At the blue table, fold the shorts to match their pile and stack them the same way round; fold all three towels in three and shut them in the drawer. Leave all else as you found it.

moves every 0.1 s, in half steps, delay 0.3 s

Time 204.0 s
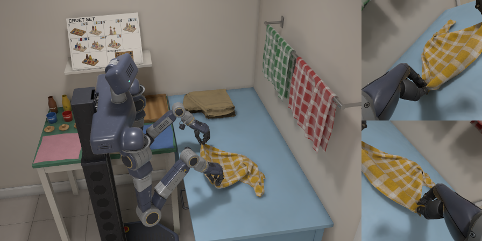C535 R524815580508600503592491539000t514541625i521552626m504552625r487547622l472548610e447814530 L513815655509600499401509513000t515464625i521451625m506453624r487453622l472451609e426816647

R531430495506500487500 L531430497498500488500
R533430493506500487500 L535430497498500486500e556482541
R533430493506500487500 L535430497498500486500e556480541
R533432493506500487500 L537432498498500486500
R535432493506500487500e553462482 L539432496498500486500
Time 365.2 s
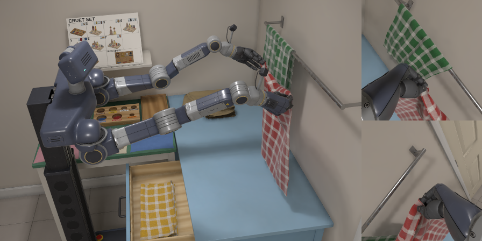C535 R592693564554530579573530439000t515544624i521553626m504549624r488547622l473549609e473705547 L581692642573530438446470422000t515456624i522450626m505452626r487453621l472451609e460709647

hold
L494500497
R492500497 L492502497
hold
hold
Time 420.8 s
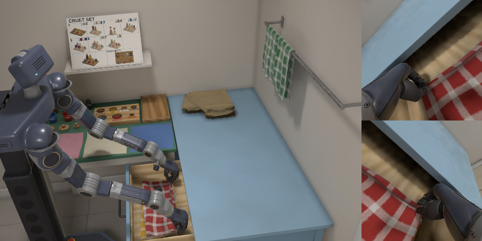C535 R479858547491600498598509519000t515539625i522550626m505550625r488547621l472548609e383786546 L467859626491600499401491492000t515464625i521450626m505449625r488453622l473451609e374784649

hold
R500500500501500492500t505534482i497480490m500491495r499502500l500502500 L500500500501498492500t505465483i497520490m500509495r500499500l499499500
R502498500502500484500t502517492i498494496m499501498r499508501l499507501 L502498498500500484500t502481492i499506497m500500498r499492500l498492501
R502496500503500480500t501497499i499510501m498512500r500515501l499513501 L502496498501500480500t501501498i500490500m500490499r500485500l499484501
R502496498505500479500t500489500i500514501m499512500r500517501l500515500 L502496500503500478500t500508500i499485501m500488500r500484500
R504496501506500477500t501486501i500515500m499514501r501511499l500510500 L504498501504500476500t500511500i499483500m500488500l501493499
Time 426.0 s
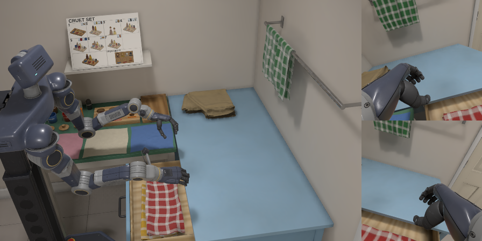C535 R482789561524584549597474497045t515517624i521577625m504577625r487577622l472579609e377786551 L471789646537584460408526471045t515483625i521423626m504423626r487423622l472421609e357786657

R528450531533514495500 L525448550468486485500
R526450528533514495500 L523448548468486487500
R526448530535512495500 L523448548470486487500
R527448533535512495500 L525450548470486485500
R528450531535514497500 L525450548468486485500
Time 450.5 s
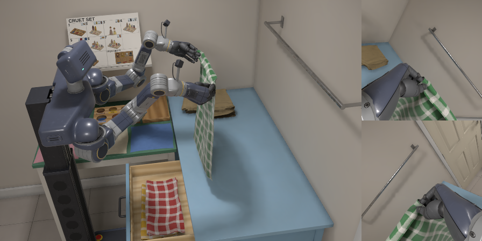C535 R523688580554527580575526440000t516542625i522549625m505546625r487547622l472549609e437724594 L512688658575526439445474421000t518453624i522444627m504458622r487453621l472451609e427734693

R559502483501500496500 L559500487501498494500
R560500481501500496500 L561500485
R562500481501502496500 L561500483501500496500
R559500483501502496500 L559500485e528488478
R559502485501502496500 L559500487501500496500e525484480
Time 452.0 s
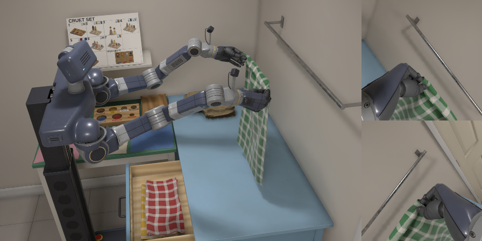C535 R574690570557520580577520440000t515542625i522549625m505546625r487547622l472549609e463717571 L563690648577520439442480421000t518453624i522444627m504458622r487453621l472451609e449725673

R557500485501502496500 L556500489501498496500
R545500487 L544498491501498496500
R526500488500502498500 L527498494
R509496493 L510498500
hold
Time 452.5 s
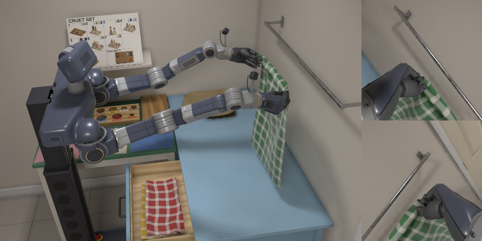C535 R592691566557518580578518440000t515542625i522549625m505546625r487547622l472549609e471712556 L581691644577518439442482421000t518453624i522444627m504458622r487453621l472451609e457716658

hold
hold
L494498499
hold
hold
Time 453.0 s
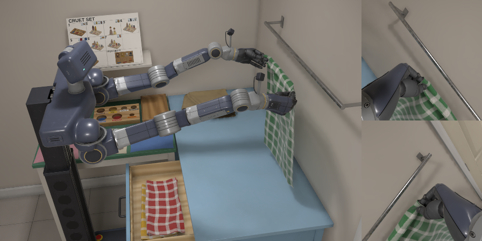C535 R596691565558517580578517440000t515542625i522549625m505546625r487547622l472549609e473709550 L585691643578517439442483421000t518453624i522444627m504458622r487453621l472451609e458712653

hold
hold
hold
hold
hold
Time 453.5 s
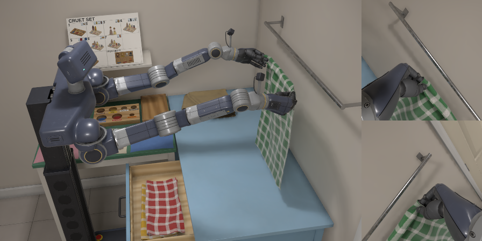C535 R596691565558517579578517439000t515542625i522549625m505546625r487547622l472549609e473709550 L585691643578517439442483420000t518453624i522444627m504458622r487453621l472451609e458712653

hold
hold
hold
hold
hold
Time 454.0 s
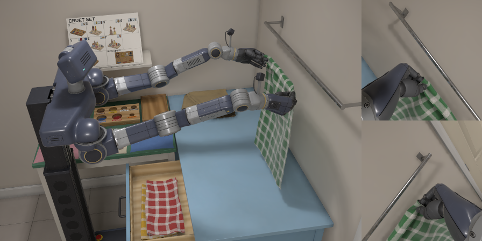C535 R596691565558517579578517439000t515542625i522549625m505546625r487547622l472549609e473709550 L585691643578517439442483420000t518453624i522444627m504458622r487453621l472451609e458712653

hold
hold
hold
hold
hold
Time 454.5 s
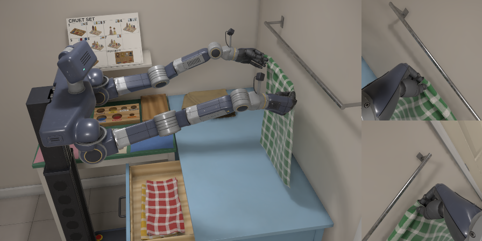C535 R596691565558517579578517439000t515542625i522549625m505546625r487547622l472549609e473709550 L585691643578517439442483420000t518453624i522444627m504458622r487453621l472451609e458712653

hold
hold
hold
hold
hold
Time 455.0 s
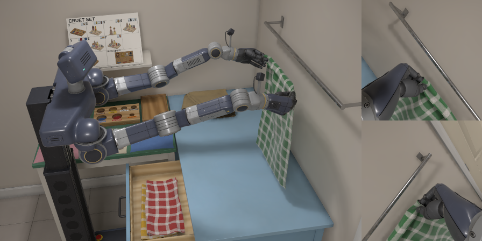C535 R596691565558517579578517439000t515542625i522549625m505546625r487547622l472549609e473709550 L585691643578517439442483420000t518453624i522444627m504458622r487453621l472451609e458712653

hold
hold
hold
hold
hold
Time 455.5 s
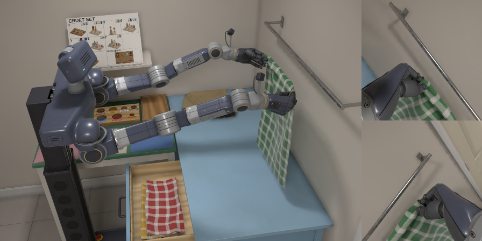C535 R596691565558517579578517439000t515542625i522549625m505546625r487547622l472549609e473709550 L585691643578517439442483420000t518453624i522444627m504458622r487453621l472451609e458712653

hold
hold
hold
hold
hold
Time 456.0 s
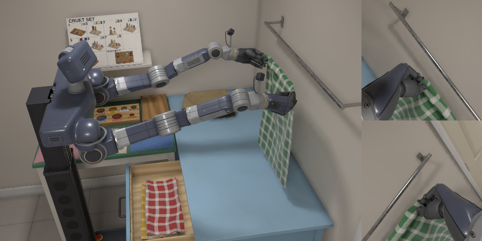C535 R596691565558517579578517439000t515542625i522549625m505546625r487547622l472549609e473709550 L585691643578517439442483420000t518453624i522444627m504458622r487453621l472451609e458712653

hold
hold
hold
hold
hold
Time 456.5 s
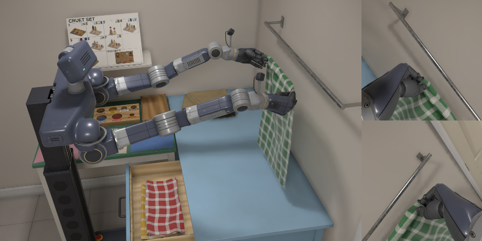C535 R596691565558517579578517439000t515542625i522549625m505546625r487547622l472549609e473709550 L585691643578517439442483420000t518453624i522444627m504458622r487453621l472451609e458712653

hold
hold
hold
hold
R494510497 L492510501
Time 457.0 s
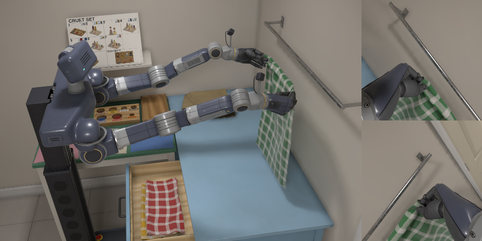C535 R596691565558517579578517439000t515542625i522549625m505546625r487547622l472549609e473709550 L585691643578517439442483420000t518453624i522444627m504458622r487453621l472451609e458712653

R494524497500500502500 L492524501500500502500
R492532497499500504500 L492532501499500504500
R490532496499500504500 L490532500499500504500e494520513
R480532497499500506500 L480534501499500506500e494524523
R470532495499500506500 L470536499499500508500
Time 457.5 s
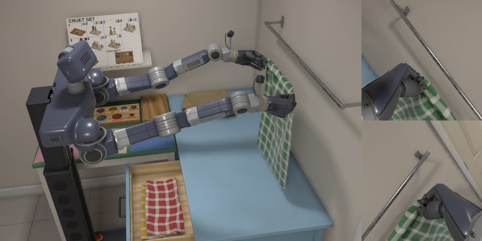C535 R596695565558519579577518439000t515542625i522549625m505546625r487547622l472549609e473712551 L585695643577518439442482421000t518453624i522444627m504458622r487453621l472451609e458715654

R464534494498500510500 L462536498498500510500
R461534492498500514500 L458536495498500514500
R455536491498500516500e485518528 L454538495500500516500
R451540490497500518500e488516526 L451540492499500518500
R449540490497500520500e484520524 L446542494497500520500
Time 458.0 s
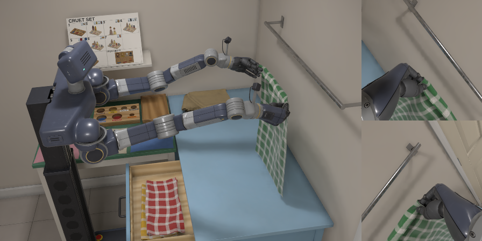C535 R590704564556523579576523439000t515542625i522549625m505546625r487547622l472549609e471718558 L579704643576523439443477421000t518453624i522444627m504458622r487453621l472451609e456722661

R445542489497500520500e486520522 L444544493497500520500
R443546491497500522500e487520520 L442548493497500522500
R443548491497500522500e487520518 L442548493496500524500
R443548489497500522500e487518516 L442550493498502524500
R443550489497498522500e488518514 L441550491499502522500
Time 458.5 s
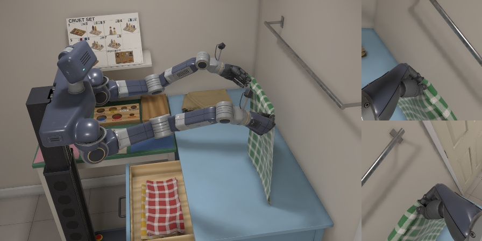C535 R576716562552534579571535438000t516542625i522549625m505546625r487547622l472549609e466724566 L566716641571534439449466421000t518453624i522444627m504458622r487453621l472451609e451731668

R443550489495498519500 L443550491497500520500
R443552489495500517500 L442552493497500518500e479526517
R445552489497500518500 L442552493500500516500
R445552489498500516500 L442554493500500516500
R445552489498500516500 L444554493498500516500
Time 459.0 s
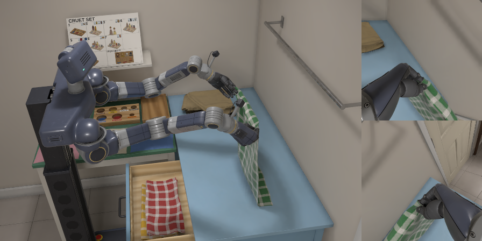C535 R561731560544545577563545437000t516542625i522550625m505546625r487547622l472549609e461731572 L550730639563545437456454423000t518453624i522444627m504458622r487453621l472451609e446738673

R445552489498498516500 L444552493497500518500
R445552489497498518500 L445554491497500518500e476528510
R445552489497500518500 L445554491498502516500
R445554489498500516500 L444552493500502516500
R447554492498500516500 L445552491500500516500
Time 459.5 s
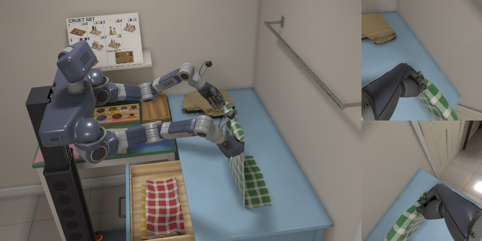C535 R546746558537553577556553436000t516542625i522550625m505545625r487547622l472549609e455739576 L535745637556553437464447424000t518453624i522444627m504458622r487453621l472451609e439747677

R447554490498500516500e479522507 L445554491498500516500
R445552489498498516500 L445554491497500518500
R445552489497498518500 L445554491499500518500
R445554489497500518500 L445552491500500516500e471526504
R443554489498500516500 L442550493498500516500
